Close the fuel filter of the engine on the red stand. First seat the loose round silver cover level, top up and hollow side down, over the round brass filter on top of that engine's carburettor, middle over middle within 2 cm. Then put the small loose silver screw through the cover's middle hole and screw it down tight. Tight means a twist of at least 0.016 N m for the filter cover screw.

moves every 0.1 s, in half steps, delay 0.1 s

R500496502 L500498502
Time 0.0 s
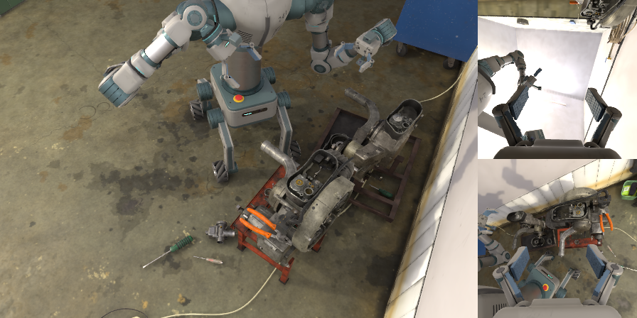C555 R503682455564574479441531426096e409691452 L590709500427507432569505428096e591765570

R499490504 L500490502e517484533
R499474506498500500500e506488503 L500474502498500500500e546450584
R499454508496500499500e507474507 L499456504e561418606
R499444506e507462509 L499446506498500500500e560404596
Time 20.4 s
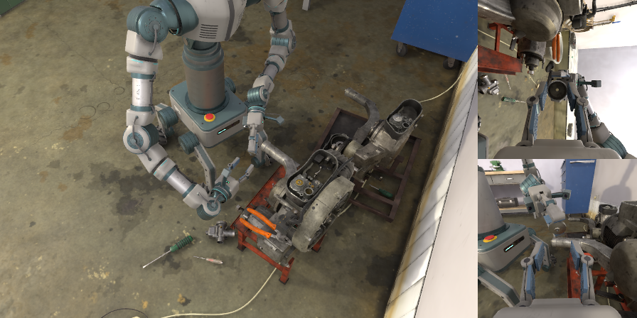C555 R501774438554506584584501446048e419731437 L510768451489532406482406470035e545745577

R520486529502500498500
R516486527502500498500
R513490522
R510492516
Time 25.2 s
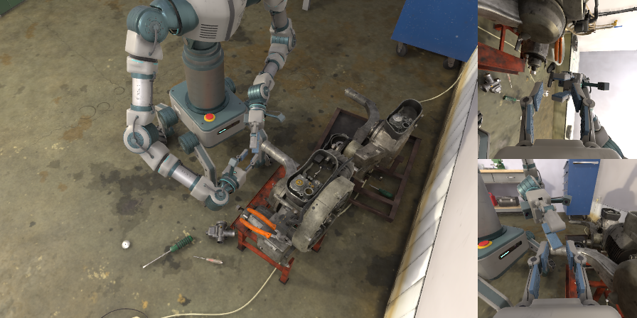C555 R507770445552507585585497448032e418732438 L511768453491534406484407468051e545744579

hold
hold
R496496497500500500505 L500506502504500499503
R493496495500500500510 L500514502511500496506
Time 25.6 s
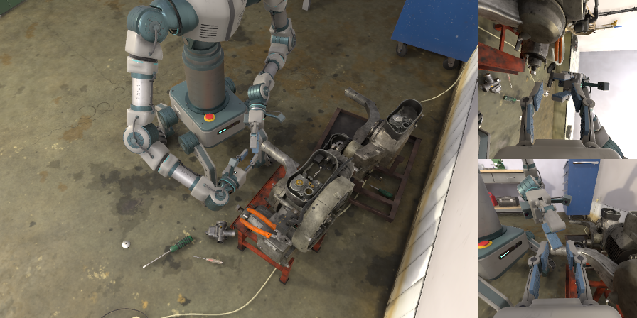C555 R507770445552507585585498448032e418732438 L511768453491534407484407467051e545744579

R490498488 L499526504518502491500
R484498483500500500506 L497540506524502488500
R479496479 L497554506533504483500
R475496476500500500505 L495562505539504482505e519504442
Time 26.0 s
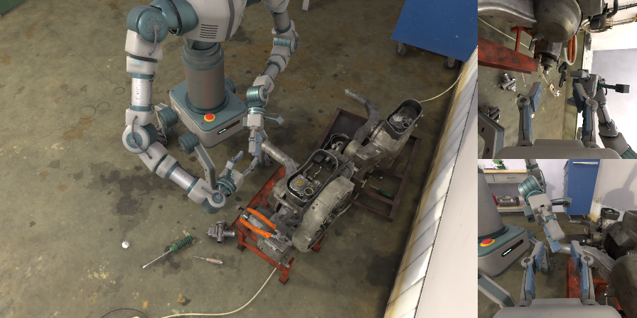C555 R504770441552507585585498448047e418732437 L511776454493549413477414454057e548744575

R474496474 L495566505541504480500e512506437
R476496474 L495566507541504480503e498508437
R476498474 L495566507544504478500e488508435
R479496479 L495566507544504478503e480508432
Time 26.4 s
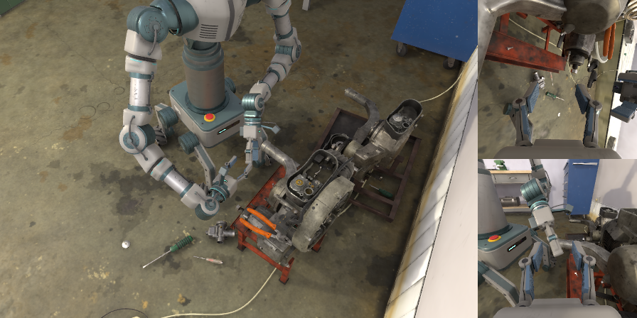C555 R499770435552507585585498448052e416730436 L509791455500573432464437432065e550746563

R482496485 L495566507543504480500e474506431
R489496490 L495566507543502480500e468504430
R495496495 L495564507541502480500e463500427
L495562509541504480500
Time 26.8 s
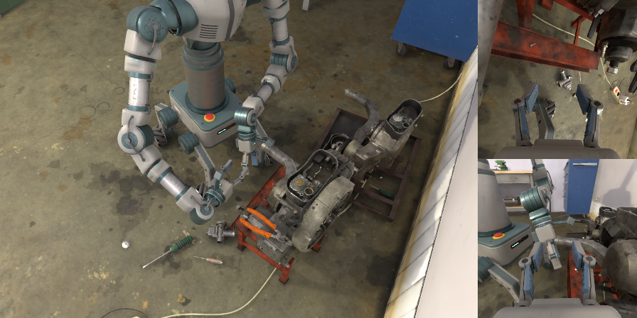C555 R495770432552507585585498448052e415729434 L508806456511590459454468417068e544747549

R500496502 L497552508537504483500
L497540508528502486503
L497528506520502491500
L497516504513500494500
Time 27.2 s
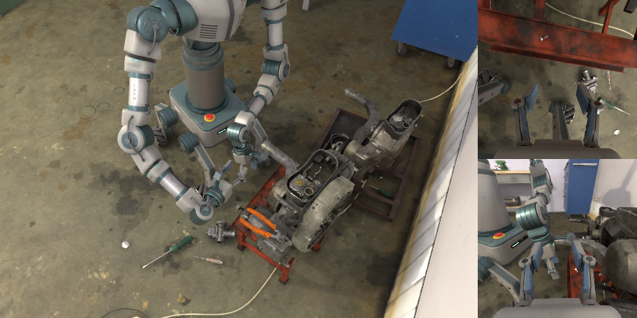C555 R495770432552507585585498448052e416729434 L507818457522596482449495414070e535746536

L500504502507500497500
L500498502
hold
hold
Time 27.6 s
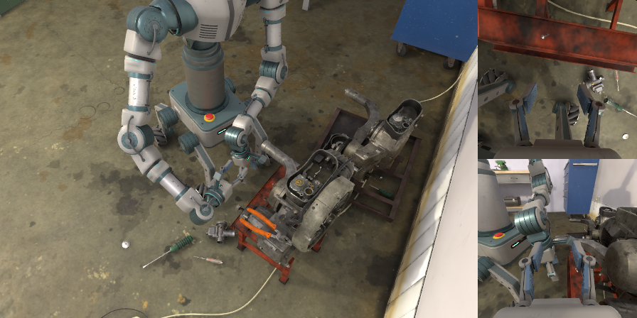C555 R495770432552507585585498448052e416729434 L507819457524596486449500414071e533746533

hold
hold
hold
hold
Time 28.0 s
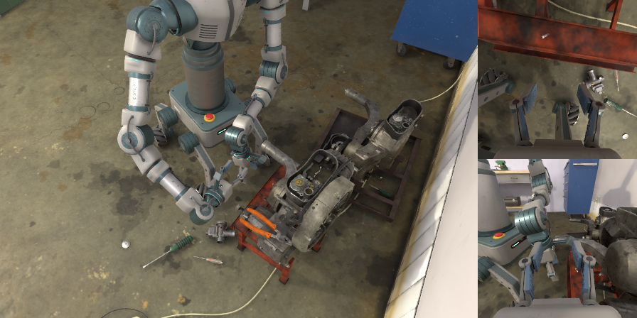C555 R495770432552507585585498448052e416729434 L507819457524596486449500414071e533746533

R502496502 L502500502
hold
hold
L500496500
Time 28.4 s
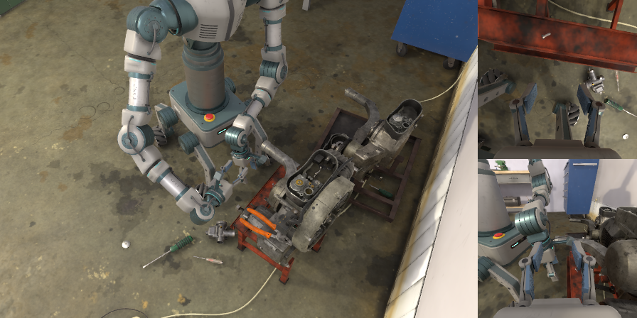C555 R495770432552507585585498448052e416729434 L507820457524596486449500414071e533746533

hold
L500498500
L499512504500500502500
L497528508502500502500
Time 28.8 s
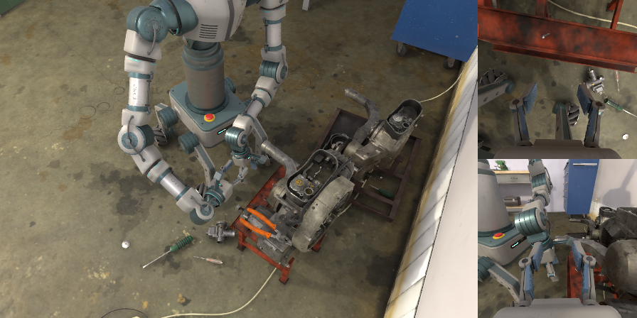C555 R495770432552507585585498448052e416729434 L507820457524596486449500414071e533746533

L496552512503500505500
L496572516503500507500
L495584517501500506500e475494476
L495580517501500506500e472492469
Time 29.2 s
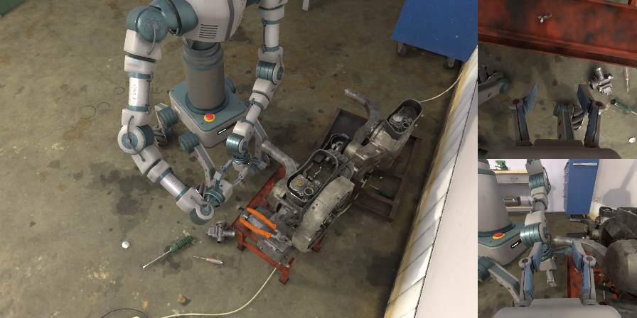C555 R495770432552507585585498448052e416729434 L506834460521597488449500414071e529746531

L496558514
L497536510501500504500
L499514506
hold
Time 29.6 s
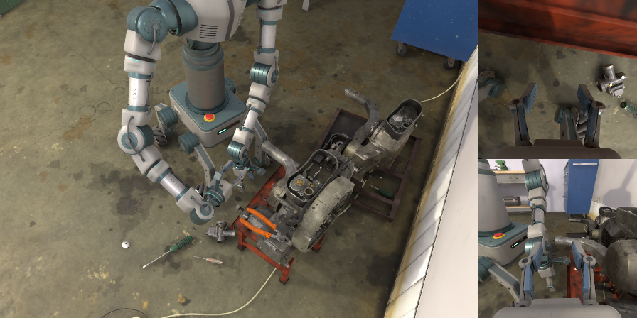C555 R495770432552507585585498448052e416729434 L505846462518598490449500414071e523744526

hold
hold
L498498500502514500506
L496498497504530501514
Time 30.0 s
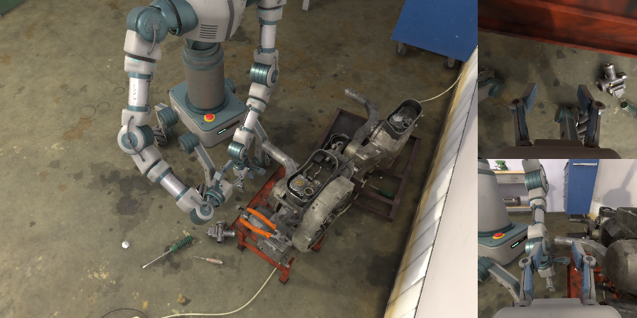C555 R495770432552507585585498448052e416729434 L505846462517598490448500415071e523744526

L495496495508554501500
L493496495510574502511
L489496492512590502500
L487496492514598502504e515486470
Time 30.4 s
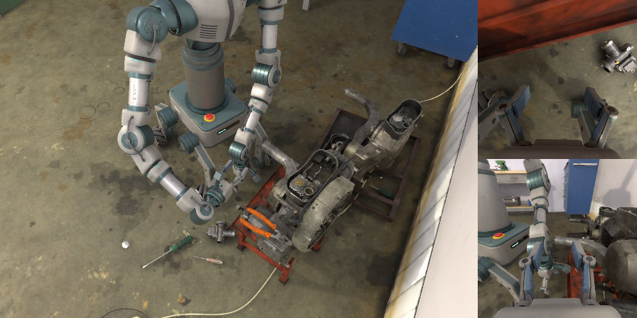C555 R495770432552507585585498448052e416729434 L503846461512599489416504446092e525743525

L487496492514602500500e512484463
L489496494514602500500e503484466
L491496495512602500500e497484469
L495496495510604498500
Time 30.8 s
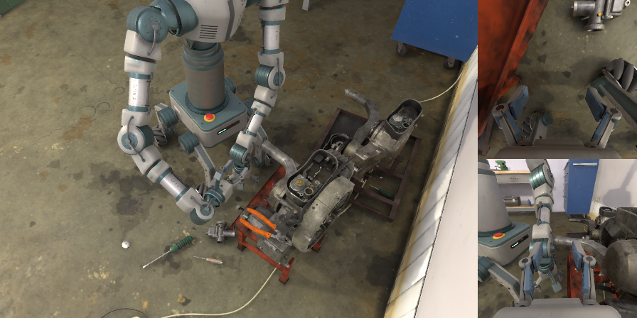C555 R495770432552507585585498448052e415729434 L500846459505600493402507520096e528741519

L496494497507604495500
L496494499505602495500
L498496500505604495500
L498496500505604495500
